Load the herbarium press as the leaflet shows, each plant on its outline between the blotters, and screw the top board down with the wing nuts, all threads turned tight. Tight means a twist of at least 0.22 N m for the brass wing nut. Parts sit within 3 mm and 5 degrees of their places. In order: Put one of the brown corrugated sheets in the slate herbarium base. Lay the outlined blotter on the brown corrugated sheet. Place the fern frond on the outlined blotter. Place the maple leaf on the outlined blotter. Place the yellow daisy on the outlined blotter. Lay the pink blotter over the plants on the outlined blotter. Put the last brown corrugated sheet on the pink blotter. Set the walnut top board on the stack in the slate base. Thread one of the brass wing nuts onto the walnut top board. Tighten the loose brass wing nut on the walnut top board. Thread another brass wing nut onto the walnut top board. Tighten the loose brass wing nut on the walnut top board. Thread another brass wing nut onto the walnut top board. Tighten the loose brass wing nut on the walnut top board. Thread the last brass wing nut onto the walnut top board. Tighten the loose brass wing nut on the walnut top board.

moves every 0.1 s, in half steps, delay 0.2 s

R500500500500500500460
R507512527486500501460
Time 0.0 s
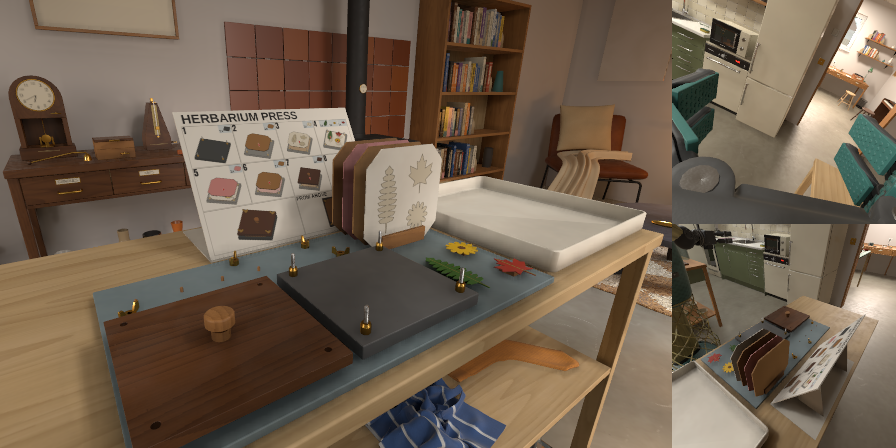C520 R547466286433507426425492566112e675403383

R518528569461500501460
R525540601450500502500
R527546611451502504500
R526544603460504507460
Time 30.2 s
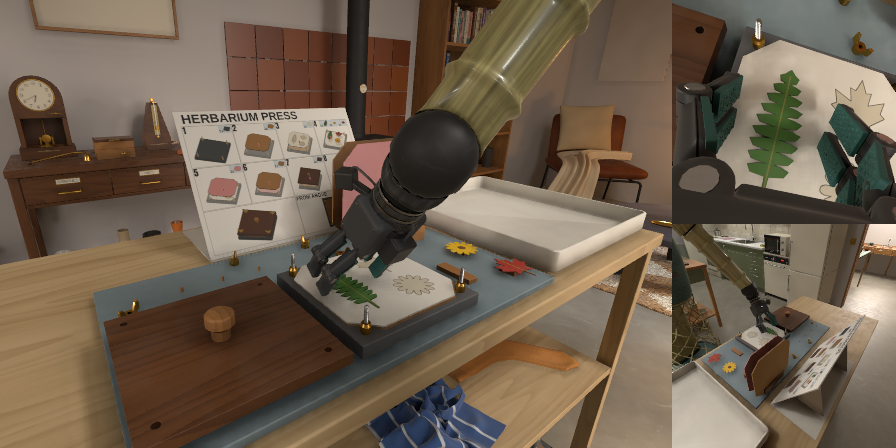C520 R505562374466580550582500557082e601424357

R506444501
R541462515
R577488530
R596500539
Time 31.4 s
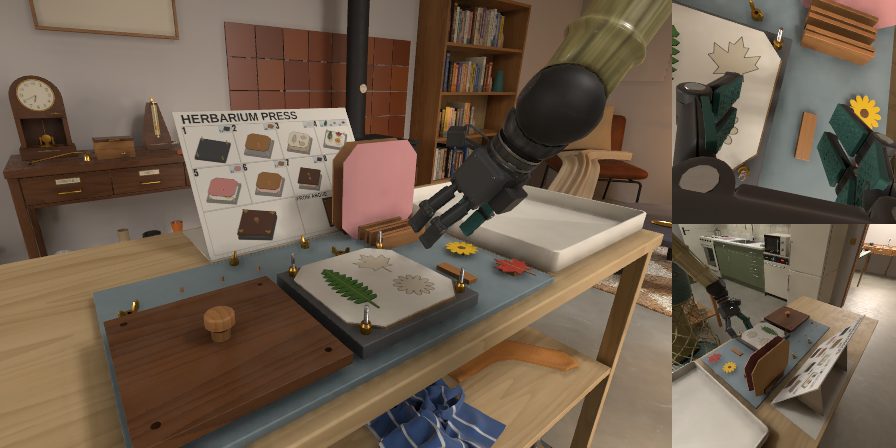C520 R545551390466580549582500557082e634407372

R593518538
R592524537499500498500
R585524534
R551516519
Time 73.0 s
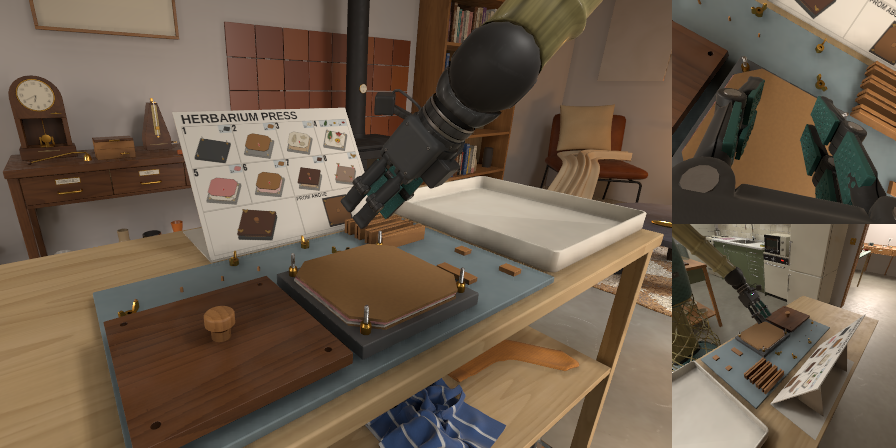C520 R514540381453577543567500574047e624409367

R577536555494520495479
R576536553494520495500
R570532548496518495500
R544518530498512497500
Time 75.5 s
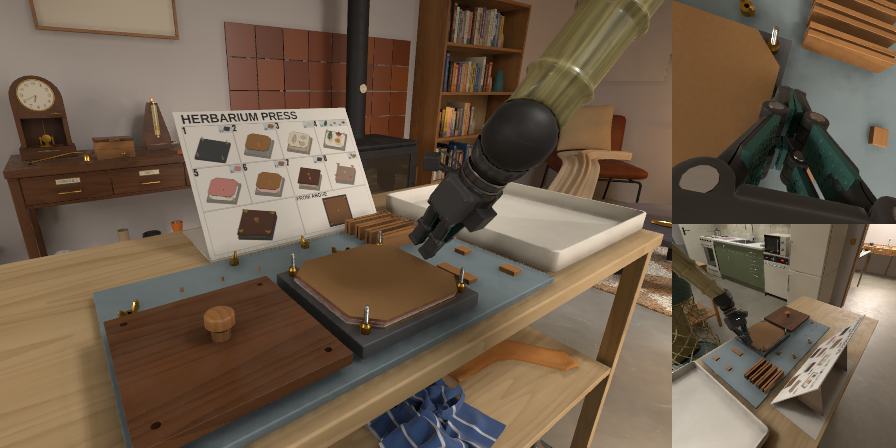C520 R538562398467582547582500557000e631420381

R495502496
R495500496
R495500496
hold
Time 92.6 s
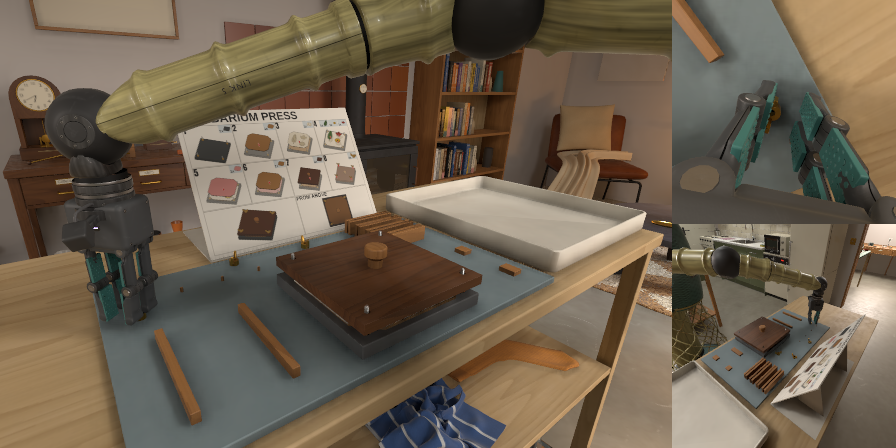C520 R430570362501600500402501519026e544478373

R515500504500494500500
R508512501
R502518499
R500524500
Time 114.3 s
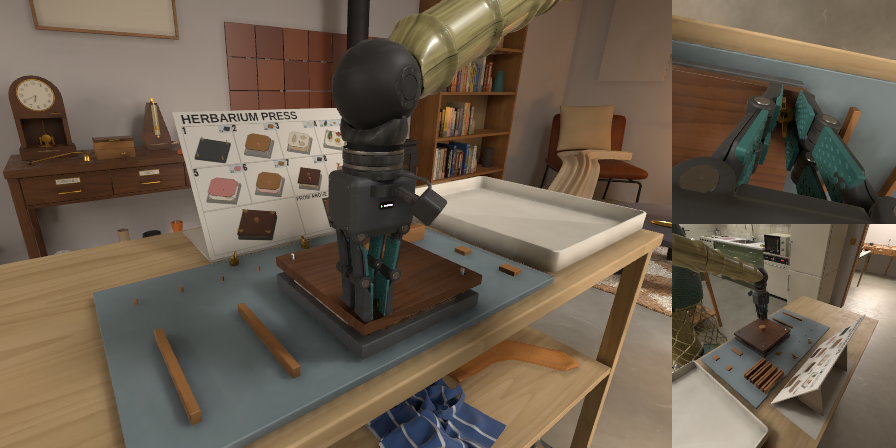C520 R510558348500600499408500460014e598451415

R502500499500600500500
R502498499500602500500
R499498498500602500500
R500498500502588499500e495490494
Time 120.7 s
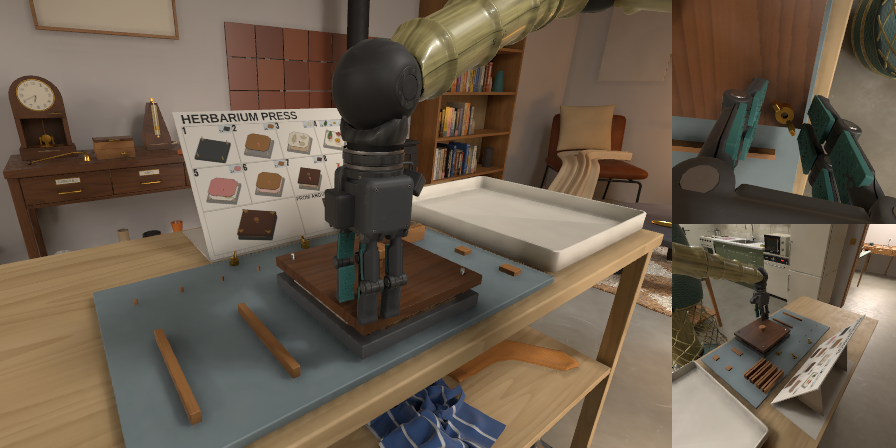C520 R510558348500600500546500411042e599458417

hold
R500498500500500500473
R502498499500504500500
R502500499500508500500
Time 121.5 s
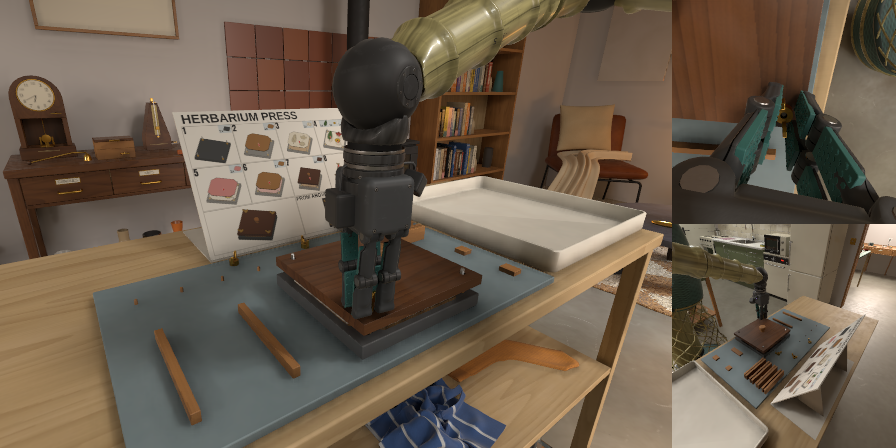C520 R510558348500600499538499407015e599458417

R500498500502596499500e498492497
R500498500502600499500
R500498500500600500500
R500498500500600500500
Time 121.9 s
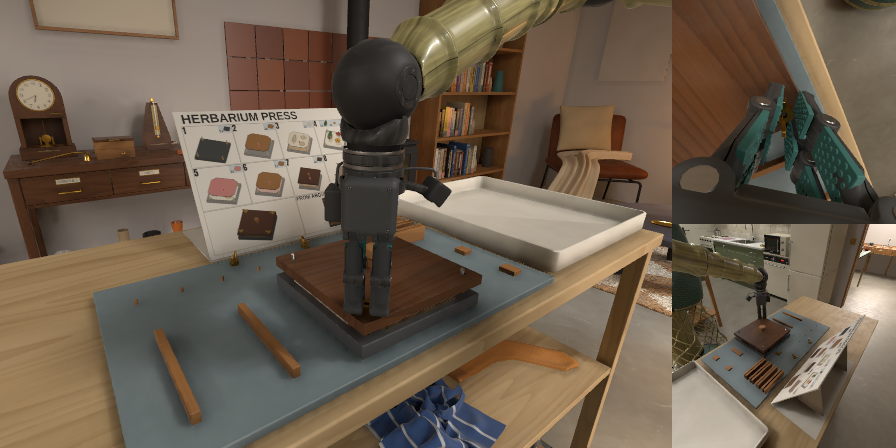C520 R510558348500600500475500403013e598456417

R500498500500600500500
R500498500500600500500
R500500500500602500500
R500500500502602499500e496490495
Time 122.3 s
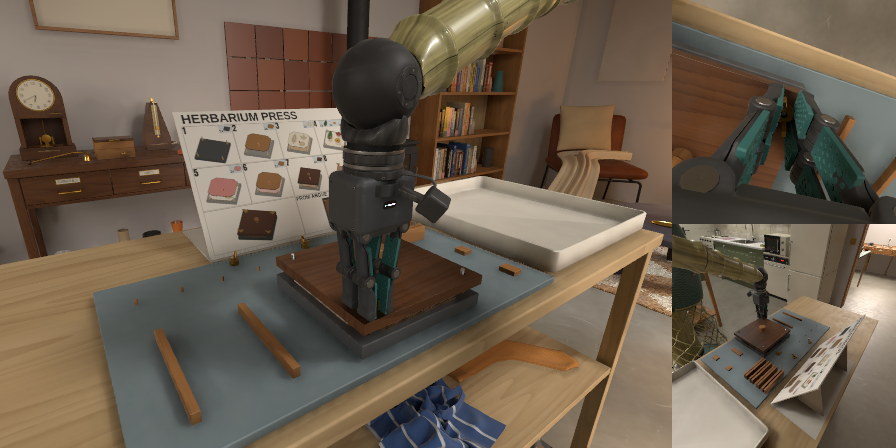C520 R510558348500600499414499448013e598453415

R500498500502602499500
R500498500500600500500
R500498500500600500500
R500498500500600500500
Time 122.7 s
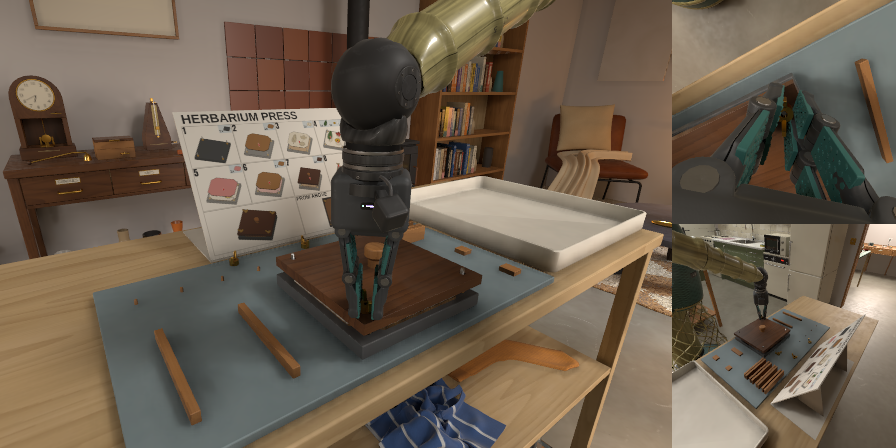C520 R510558348500600500403500523013e597450414

R500498500500602500500
R500498500502602499500
R500498500502600499500
R500498500500600500500e496484491
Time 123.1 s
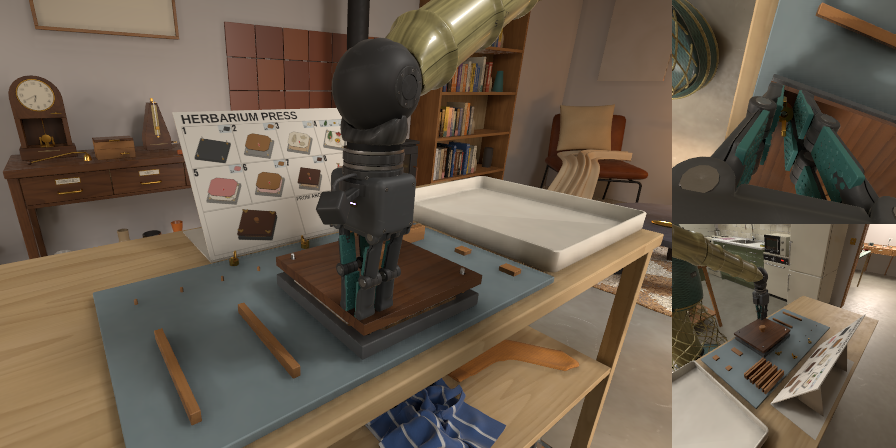C520 R510558348500600499447501585013e596446412

R500498500500602500500
R500498500500602500500
R500498500502600499500
R500500500502600499500
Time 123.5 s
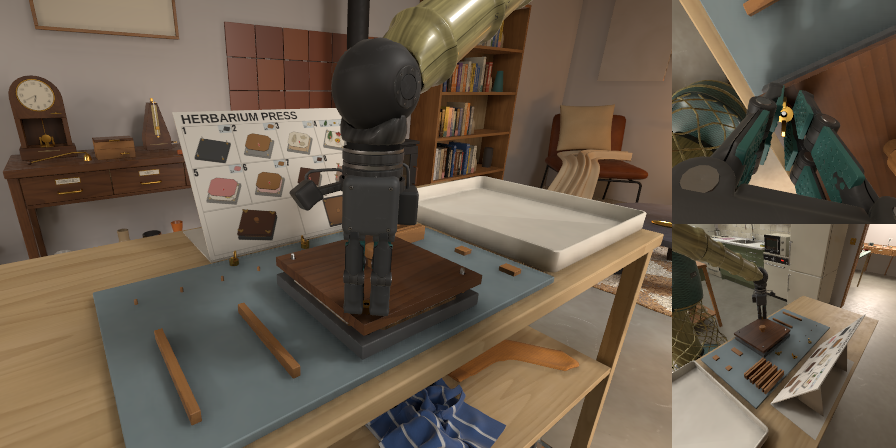C520 R510558348500600499521501598013e595442410

R500500500503600500500
R500500500500600500500e493478483
R500498500500602500500
R500498500502602499500
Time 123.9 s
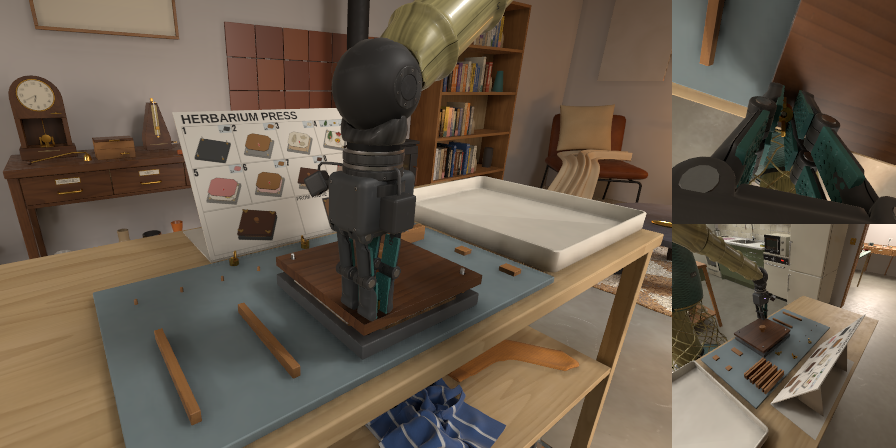C520 R510558348500600500583500556013e593436406

R500498500502602499500
R500498500500606500500
R500498500500606500500e489466471
R500498500502576499500
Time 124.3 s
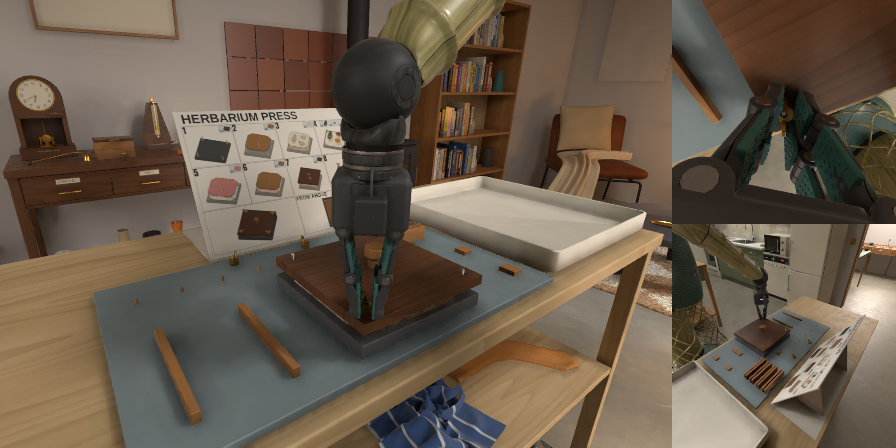C520 R510558348500600499598500480013e591429401

R500498500502534499500
hold
hold
R500498500501456502529
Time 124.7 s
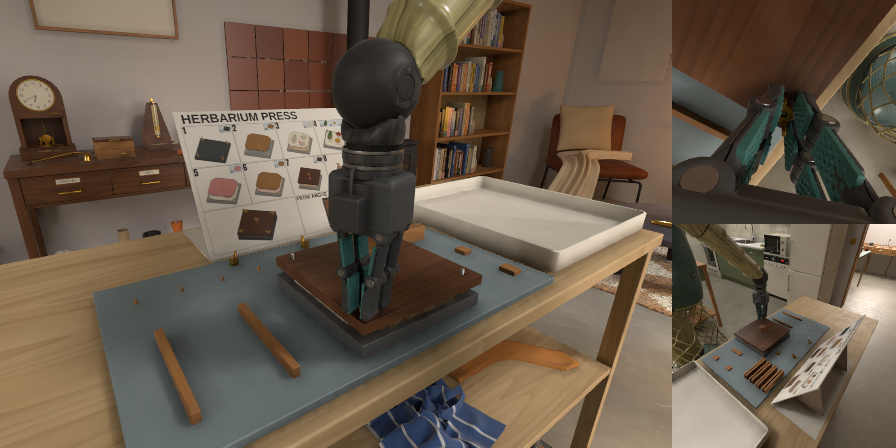C520 R510558348500600499579499439013e589424397

R500498500501410502500
R500500500500396500500
R500502500500396500500
R500500497500396500500
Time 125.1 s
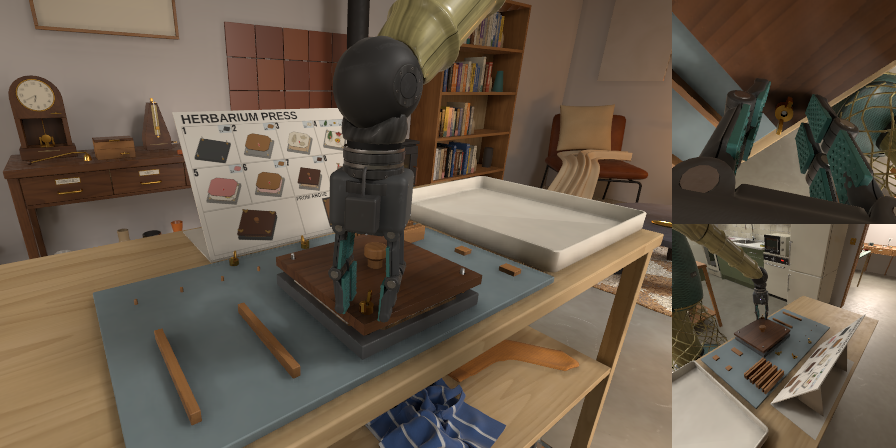C520 R510558348500600500597500478041e591427399

R502500499500398500500e512536526
R500500500500396500500
R500500500500396500500
R499500498500396500500
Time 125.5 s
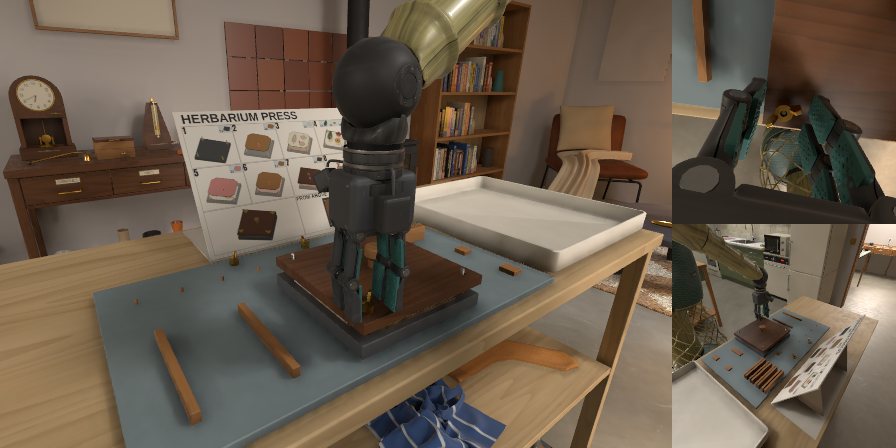C520 R510558348500600500584500554042e593435405

R502500499500396500500
R500500500498398501500
R500500500500396500500
R499500498500398500500
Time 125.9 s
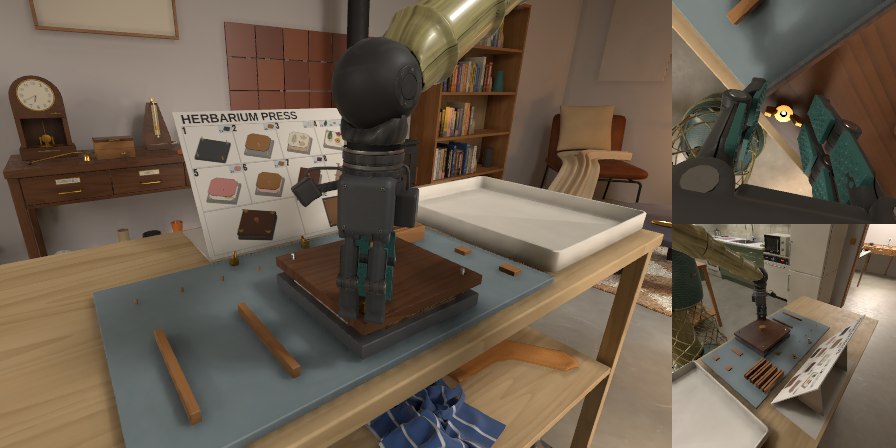C520 R510558348500600500520500598042e595440409

R499500498500400500500
R502500499500402500500e508524514
R502500499500400500500
R500500500500402500500
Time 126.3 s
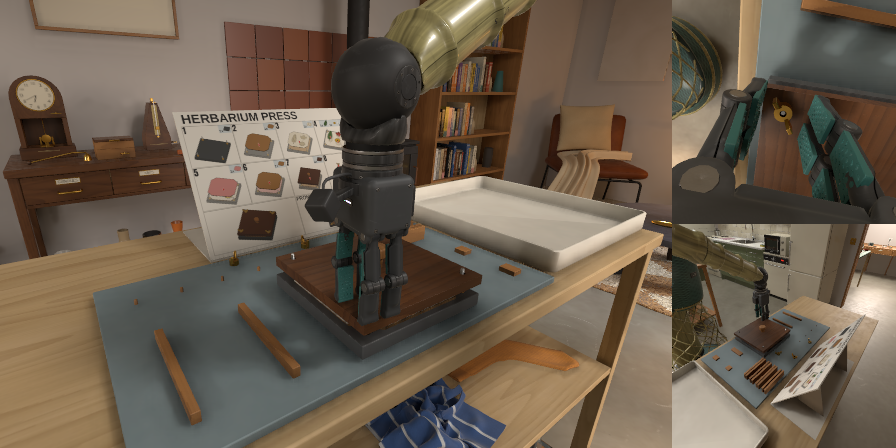C520 R510558348500600500445500583042e596445411

R499500498500402500500
R499500498500402500500
R500498500500400500500
R500500500500400500500
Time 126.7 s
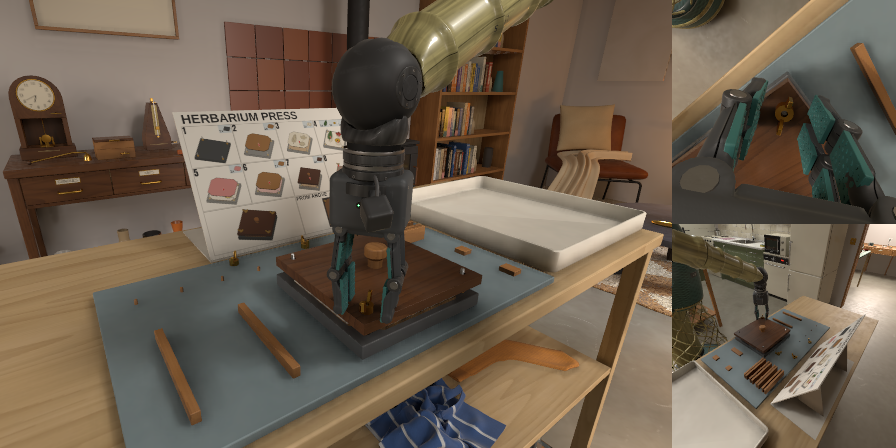C520 R510558348500600500403500523042e597449414

R502500499500402500500e504520509
R500500497500402500500
R500500500500402500500
R500500500500400500500
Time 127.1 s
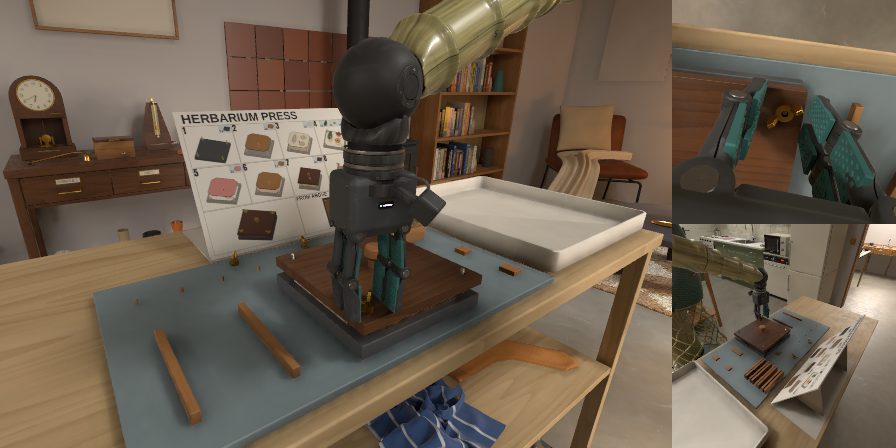C520 R510558348500600500414500449042e598453415

R499500498500402500500
R499500498500402500500
R500500500500402500500e505516506
R500498500500400500500
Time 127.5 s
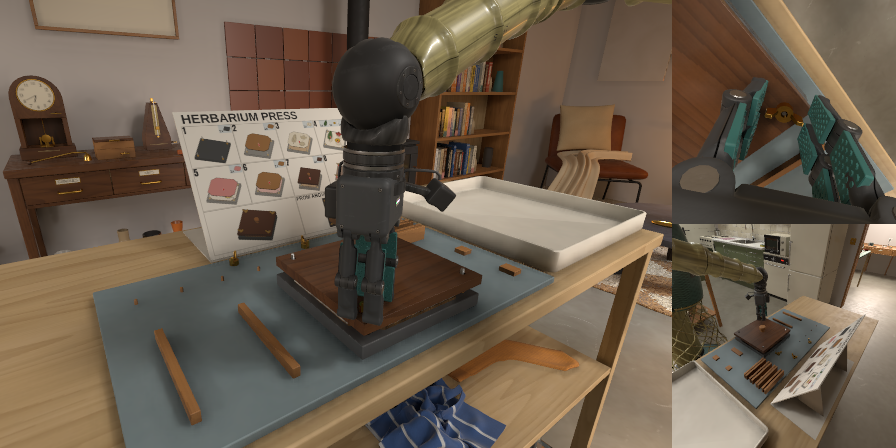C520 R510558348500600500473500404042e598455416

R502498499500402500500
R500500497500436500500
R500502497500476500500
R500500500
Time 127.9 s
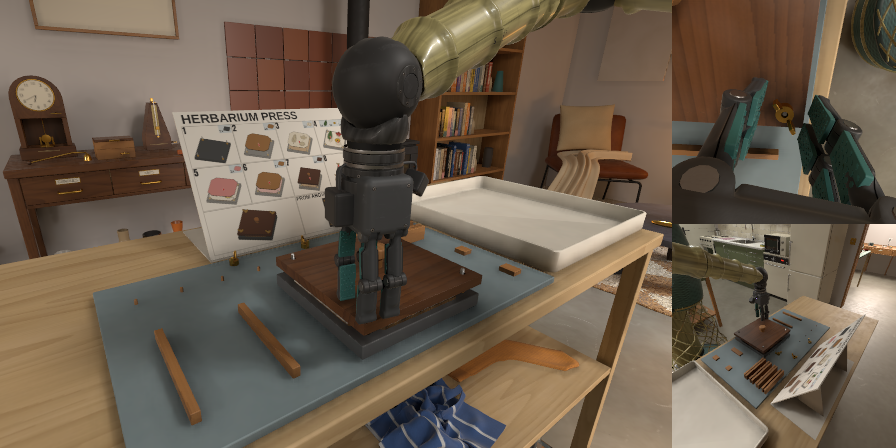C520 R510558348500600500543500410042e599458417

hold
hold
hold
R499500498500504500472
R499500498500510500500
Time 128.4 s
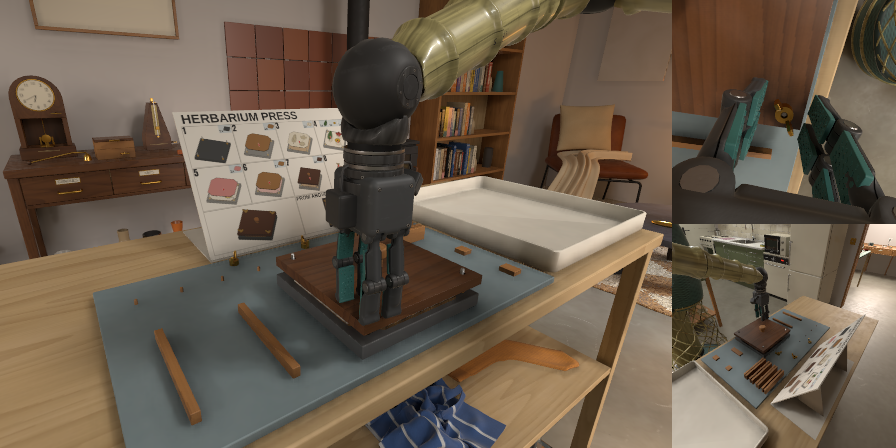C520 R510558348500600500547500412042e599458418

R500500500500520500500
R502498499500536500500
R500498500502564499500
R500500500502588499500e499492498
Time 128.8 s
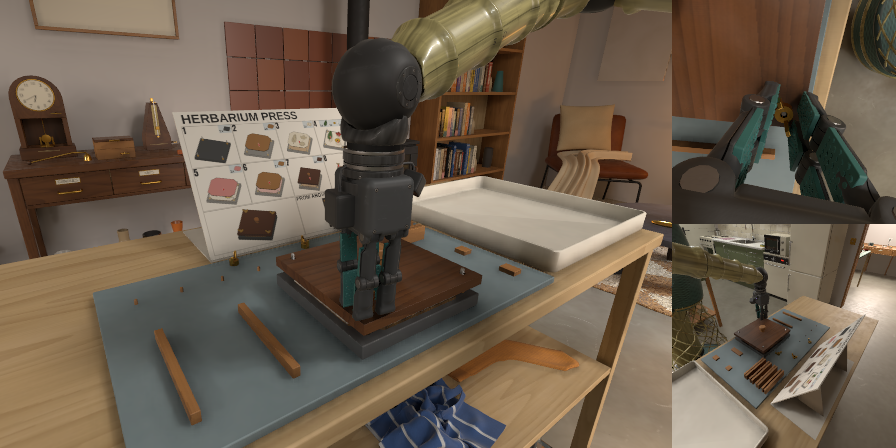C520 R510558348500600499540499408016e599458417

R500500500500598500500
R500500500500600500500
R500498500500602500500
R500498500500602500500
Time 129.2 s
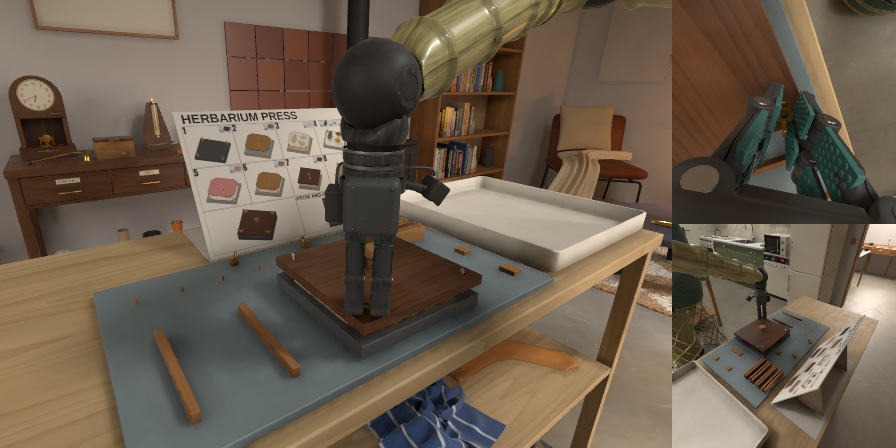C520 R510558348500600500481500402015e599456417

R500500500500600500500e498492497
R500500500502600499500
R500498500502602499500
R500498500500602500500
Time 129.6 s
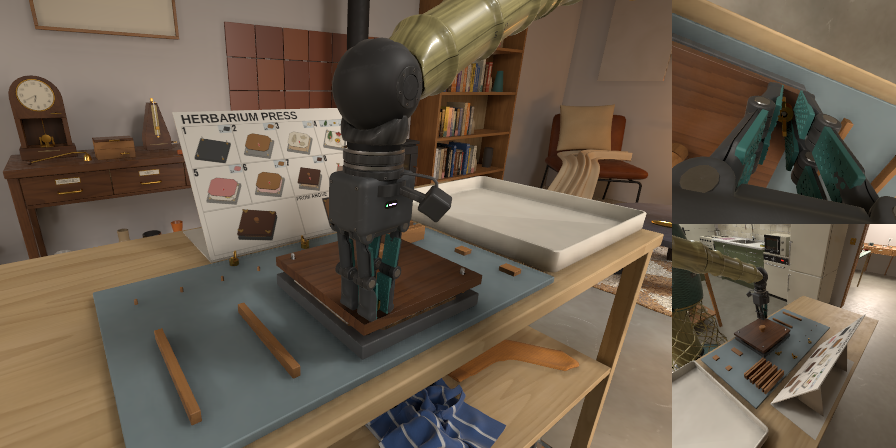C520 R510558348500600499418499443015e598453416

R502498499500600500500
R502498499500600500500
R500500500500600500500e498488494
R499500498500600500500
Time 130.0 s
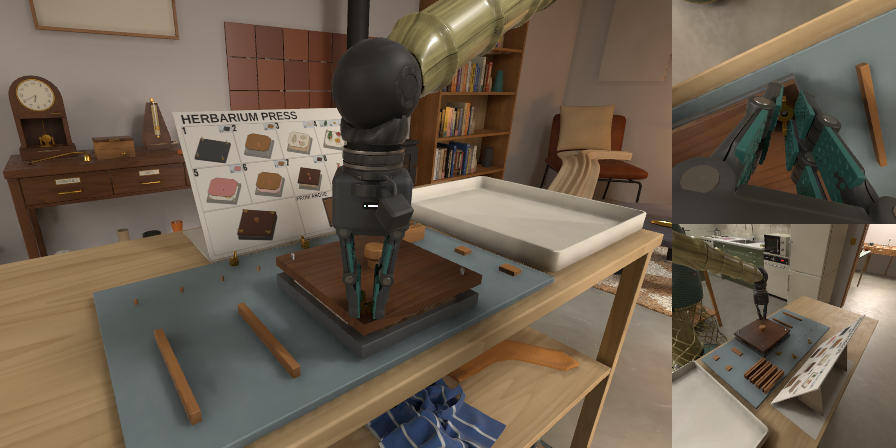C520 R510558348500600500402500518015e597450414

R500500500500600500500
R500498500500600500500
R499498498502602499500
R500498500502600499500e495482489
